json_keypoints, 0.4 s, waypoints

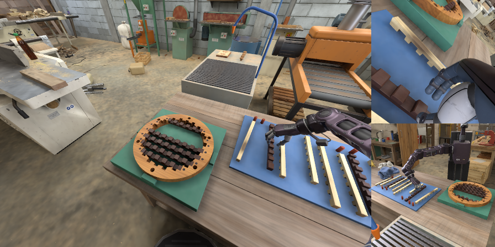R 503 -397 54, 0 1 -100, 43 90 1, 26, tips 13 20 104, 20 59 105, 5 58 105, -8 34 55, -18 33 50. Base. Camera 133 -2 535, 71 1 -70, 2 -100 0
{"arm": {"points": [502.4, -398.6, 174.0, 493.0, -417.9, 53.8, 512.7, -376.5, 54.3], "thumb": [12.8, 20.0, 104.3], "index": [19.5, 58.6, 105.2], "middle": [5.4, 58.3, 105.0], "ring": [-8.1, 34.0, 55.1], "little": [-18.0, 33.1, 50.2]}, "base": [0.0, 0.0, 0.000]}

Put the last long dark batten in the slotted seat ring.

{"arm": {"points": [504.2, -400.3, 148.9, 493.8, -421.0, 29.0, 513.5, -379.6, 28.9], "thumb": [12.6, 20.1, 104.3], "index": [20.0, 58.1, 105.2], "middle": [5.3, 57.8, 105.0], "ring": [-8.1, 33.8, 55.2], "little": [-17.5, 33.1, 49.5]}}
